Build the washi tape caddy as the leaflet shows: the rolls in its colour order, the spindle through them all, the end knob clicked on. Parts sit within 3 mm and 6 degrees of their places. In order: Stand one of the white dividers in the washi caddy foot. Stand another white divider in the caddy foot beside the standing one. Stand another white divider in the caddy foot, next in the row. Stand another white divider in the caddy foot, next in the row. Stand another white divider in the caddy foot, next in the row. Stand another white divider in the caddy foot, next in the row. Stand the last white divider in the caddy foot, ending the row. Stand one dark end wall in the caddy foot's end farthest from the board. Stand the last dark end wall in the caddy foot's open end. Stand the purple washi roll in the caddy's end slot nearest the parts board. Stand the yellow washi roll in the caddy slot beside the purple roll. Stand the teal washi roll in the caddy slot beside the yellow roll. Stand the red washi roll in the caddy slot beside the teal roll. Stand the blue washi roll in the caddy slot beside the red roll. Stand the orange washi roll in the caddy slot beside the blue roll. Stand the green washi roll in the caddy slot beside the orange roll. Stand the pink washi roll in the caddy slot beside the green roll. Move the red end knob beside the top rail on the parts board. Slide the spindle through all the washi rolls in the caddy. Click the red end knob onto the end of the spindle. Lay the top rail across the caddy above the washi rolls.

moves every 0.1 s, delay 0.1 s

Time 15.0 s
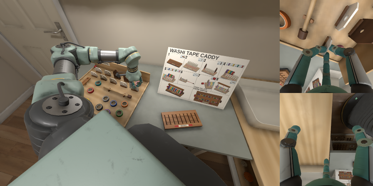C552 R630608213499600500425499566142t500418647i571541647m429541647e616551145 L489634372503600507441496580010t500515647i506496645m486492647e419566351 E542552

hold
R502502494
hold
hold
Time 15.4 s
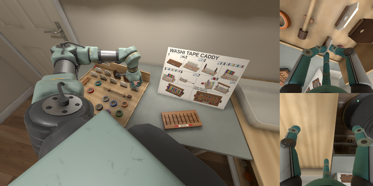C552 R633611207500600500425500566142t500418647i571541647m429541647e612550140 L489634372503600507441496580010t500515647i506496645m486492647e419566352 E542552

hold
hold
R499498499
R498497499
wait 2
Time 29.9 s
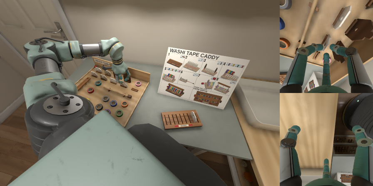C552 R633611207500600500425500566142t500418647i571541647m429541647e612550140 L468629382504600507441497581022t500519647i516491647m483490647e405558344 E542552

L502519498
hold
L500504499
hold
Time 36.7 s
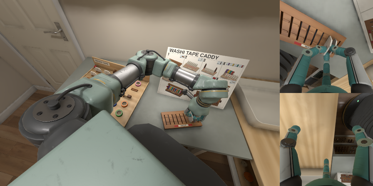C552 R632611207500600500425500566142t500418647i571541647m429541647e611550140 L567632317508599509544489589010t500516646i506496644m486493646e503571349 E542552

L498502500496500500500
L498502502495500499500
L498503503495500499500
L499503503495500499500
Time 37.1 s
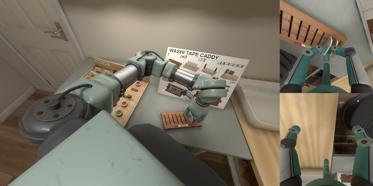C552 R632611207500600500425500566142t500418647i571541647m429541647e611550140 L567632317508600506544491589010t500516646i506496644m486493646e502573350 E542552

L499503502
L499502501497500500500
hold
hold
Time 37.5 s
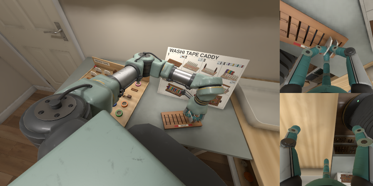C552 R632611207500600500425500566142t500418647i571541647m429541647e611550140 L567634318508600501544495590010t500516646i506496644m486493646e500575350 E542552

hold
Lt500505501i505497500m498499500
Lt500508501m496498500
Lt500510501m495497500
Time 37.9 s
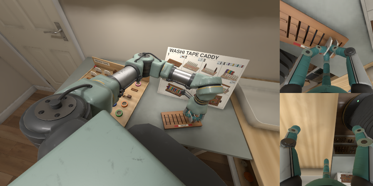C552 R632611207500600500425500566142t500418647i571541647m429541647e611550140 L567634318508600500544496590011t500516646i507496644m486492646e500575350 E542552

Lt500504500i505497499m497498500
Lt500498500i506497500m500499500
Lt500495500i507496502
hold
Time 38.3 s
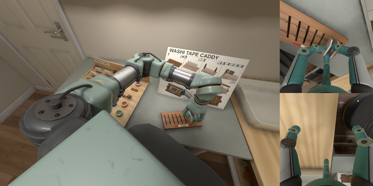C552 R632611207500600500425500566142t500418647i571541647m429541647e611550140 L567634318508600500544496590023t500524647i513492644m482490646e500575350 E542552

Li503498502
hold
Lt500499500
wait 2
L493487504500498500500i499501500m501500500
L484476509500496500500
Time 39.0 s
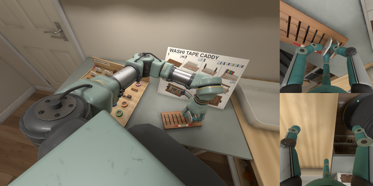C552 R632611207500600500425500566142t500418647i571541647m429541647e611550140 L567634318508600500544496590024t500519647i518490646m483490646e500575350 E542552

L468473519500492499500
L453480527500488500500
L442489534500485500500
L438495537500484500500
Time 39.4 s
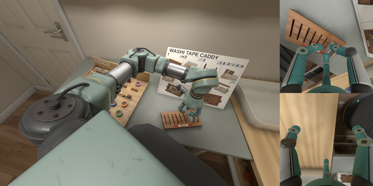C552 R632611207500600500425500566142t500418647i571541647m429541647e610550140 L559627323509600501538496592023t500519647i517490646m483490647e492571355 E542552

L436497538500484500500
L436498538500484500500
L436498538500484501500
L436498537499484501500
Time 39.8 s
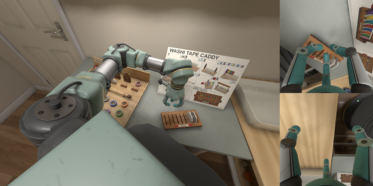C552 R632610207500600500425500566142t500418647i571541647m429541647e611550140 L540626335509600503521496598022t500519647i517490646m483490646e470570360 E542552

L436499537499483501500
L436499538500483500500
L436499538500483500500
L436498538500484500500
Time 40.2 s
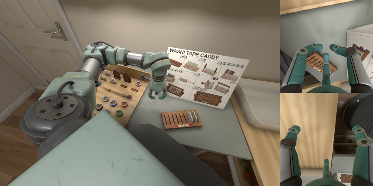C552 R633611207500600500425500566142t500418647i571541647m429541647e611550140 L520626347508600503502497600022t500519647i517490646m483490646e447569360 E542552

L436498538500484501500
L436498538500484501500
L436498538500484501500
L436498538500483500500
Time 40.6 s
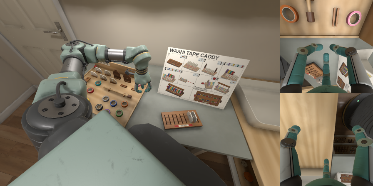C552 R633610207500600500425500566142t500418647i571541647m429541647e611550140 L500626359507600504485497599022t500519647i517490646m483490646e426565355 E542552

L436498538500483500500
L436498538500483500500
L436498538500484500500
L436498538501484501500
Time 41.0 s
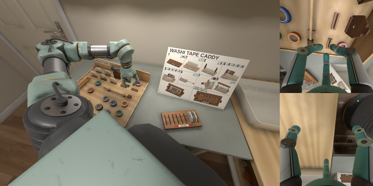C552 R633610207500600500425500566142t500418647i571541647m429541647e612550140 L480626371505600505466497594022t500519647i517490646m483490646e410560347 E542552

L436499538501484501500
L438500537501484501500
L445504532500485500500
L454508526500488500500
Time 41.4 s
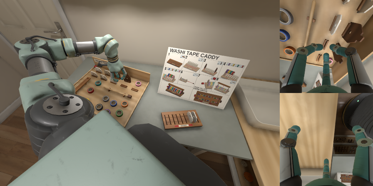C552 R633610207500600500425500566142t500418647i571541647m429541647e612550140 L460626384504600506450497587022t500519647i517490646m483490646e401555340 E542552

L470508517500492500500
hold
L494501502
hold
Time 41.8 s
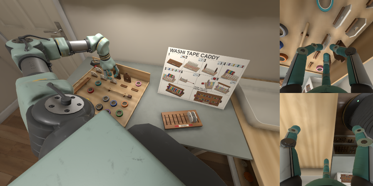C552 R633610207500600500425500566142t500418647i571541647m429541647e612550140 L448628390504600506441497581022t500519647i517490646m483490646e398554338 E542552

hold
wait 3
L501499499
hold
hold
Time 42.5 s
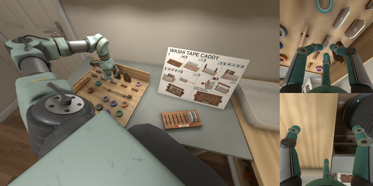C552 R633610207500600500425500566142t500418647i571541647m429541647e612550140 L448628391503600506441497581022t500519647i517490646m483490646e398553338 E542552

hold
hold
L501510498
L502519498
L502520498
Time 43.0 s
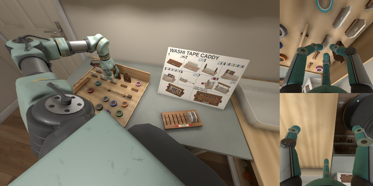C552 R633610207500600500425500566142t500418647i571541647m429541647e612550140 L448629391503600506441497581022t500519647i517490646m483490646e398554338 E542552

hold
hold
hold
hold
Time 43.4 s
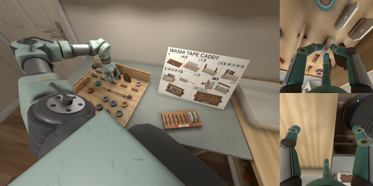C552 R633610207500600500425500566142t500418647i571541647m429541647e612550140 L449634390503600506441497581022t500519647i517490646m483490646e399555339 E542552

Lt500496499i495503500m503502500
Li494503499
Lt500497500i494504499
Li493504498
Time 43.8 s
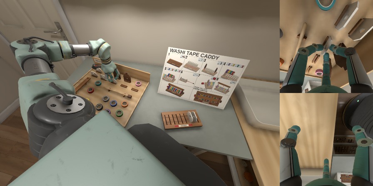C552 R633610207500600500425500566142t500418647i571541647m429541647e612550140 L449634390503600506441497581017t500516646i514492646m485491647e399555339 E542552

Li493504498
Li493504497
Li492504497
Lt500500499i492504496m502500500
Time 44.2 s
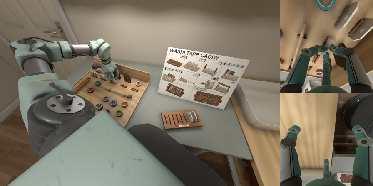C552 R633610207500600500425500566142t500418647i571541647m429541647e612550140 L449634390503600506441497581011t500516647i508496645m486492647e399555339 E542552

Lt500499499m503500500
Lt500498498m504500500
Lm505499499
Lt500497499
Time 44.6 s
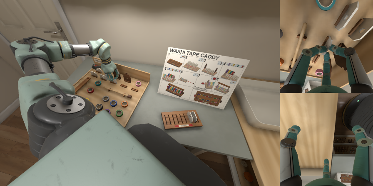C552 R633610207500600500425500566142t500418647i571541647m429541647e612550140 L449634390503600506441497581010t500516647i507496645m486493647e399555339 E542552

hold
hold
L503487497501501500500
L508477494501503501500
L524474484501507501500
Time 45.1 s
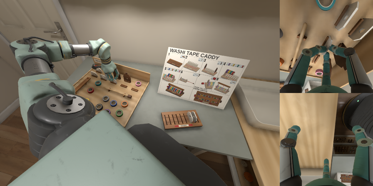C552 R633610207500600500425500566142t500418647i571541647m429541647e612550140 L449634390503600506441497581010t500515646i507496645m486493647e399555339 E542552

L539479473501511501500
L552487465501514500500
L558492461501516500500
L561495460501517500500e526512520
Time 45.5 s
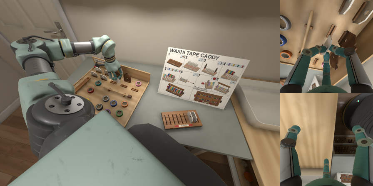C552 R633610207500600500425500566142t500418647i571541647m429541647e612550140 L459627384503600507449495586010t500515646i507496645m486493647e401555340 E542552

L561496459501517501500
L561496459501517501500
L560497458501517501500
L561497459501517500500
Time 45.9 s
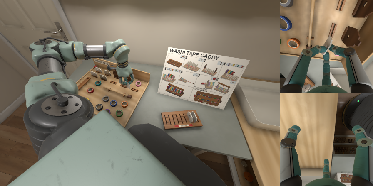C552 R633611207500600500425500566142t500418647i571541647m429541647e612550140 L479626371503600508466494594010t500515646i507496645m486493647e410560347 E542552

L560497459501517500500
L561497459501517500500
L560497459501517500500
L561497459501517500500
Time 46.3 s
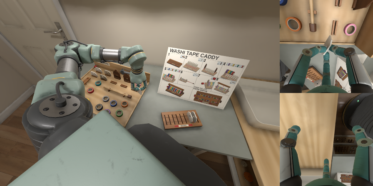C552 R633611207500600500425500566142t500418647i571541647m429541647e611550140 L498626358504600508484492598010t500515646i507496645m486493647e425565354 E542552

L560497459502517500500e573508515
L560497458502517500500e576506511
L560497459502517500500e576503507
L560496459501517500500
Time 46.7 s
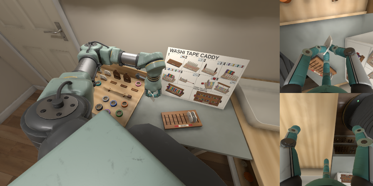C552 R633611207500600500425500566142t500418647i571541647m429541647e611550140 L518625345506599509503491600010t500515646i507496645m486493647e447569360 E542552

L560497459501517501500
L560497459501517501500
L560497459501516500500
L560498459501517500500
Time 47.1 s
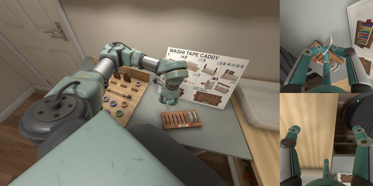C552 R633611207500600500425500566142t500418647i571541647m429541647e611550140 L538624333506599509522489597010t500515646i507496645m486493647e472569360 E542552

L558501460501516500500
L548510467501514500500
L536518475501510500500
L520517485501506499500
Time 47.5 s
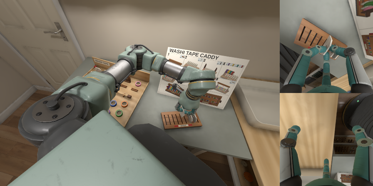C552 R632611207500600500425500566142t500418647i571541647m429541647e611550140 L557625320507599509539489591010t500515646i507496645m486493647e494569354 E542552

hold
L502503498500501499500
hold
hold
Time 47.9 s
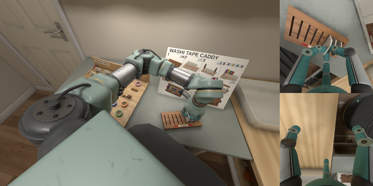C552 R632611207500600500425500566142t500418647i571541647m429541647e611550140 L562630317508599510544488589010t500515646i507496645m486493647e499572351 E542552

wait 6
L498498500
hold
hold
L498499500
hold
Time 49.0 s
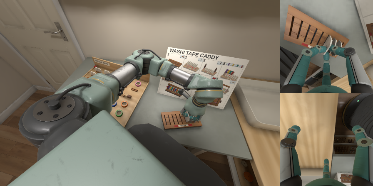C552 R632611207500600500425500566142t500418647i571541647m429541647e611550140 L562630317508599509544488589010t500515646i507496645m486493647e499572351 E542552

L498500499
L499501499
L499502499
L499503499
L499503500
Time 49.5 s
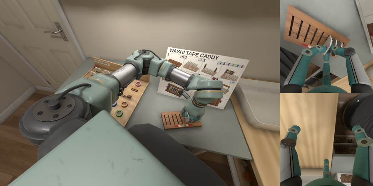C552 R632611207500600500425500566142t500418647i571541647m429541647e611550140 L562630317508599509544488589010t500515646i507496645m486493647e499572351 E542552

L498503500
L498502500499500500500
L498501499
L499501500497500499500
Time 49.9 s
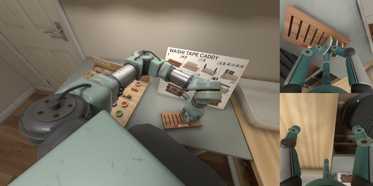C552 R632611207500600500425500566142t500418647i571541647m429541647e611550140 L562632317508599509544488589010t500515646i507496645m486493647e499573351 E542552

L499501501495500499500
L498502503494500498500
L498503504493500498500
L497503503493500498500
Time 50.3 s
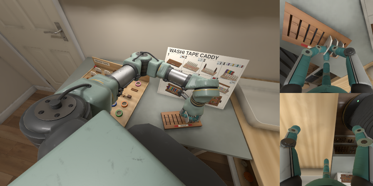C552 R632611207500600500425500566142t500418647i571541647m429541647e611550140 L562632317509600504544492590010t500515646i507496645m486493647e497575351 E542552

L497503503495500498500
L498502502497500498500
L498502501498500499500
L499500500
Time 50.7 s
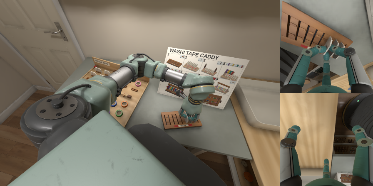C552 R632611207500600500425500566142t500418647i571541647m429541647e611550140 L562634318511599499543497590010t500515646i507496645m486493647e494577352 E542552

L499499500
hold
hold
Lt500507500i505497500m497498500
Lt500507499m496497500
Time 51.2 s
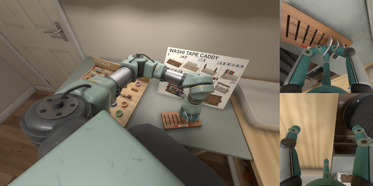C552 R632611207500600500425500566142t500418647i571541647m429541647e611550140 L562634318511599498543497590010t500515646i507496645m486493647e493578352 E542552

Lm495497500
Lt500502500i505497500m497499501
Lt500498501i506497501m500500499
Li506496502m501501500
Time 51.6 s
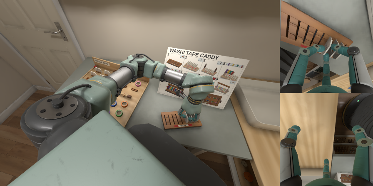C552 R632611207500600500425500566142t500418647i571541647m429541647e611550140 L562634318511599498543497590021t500522646i512493645m482490647e493578352 E542552

hold
Lt500499500m501500500
hold
hold
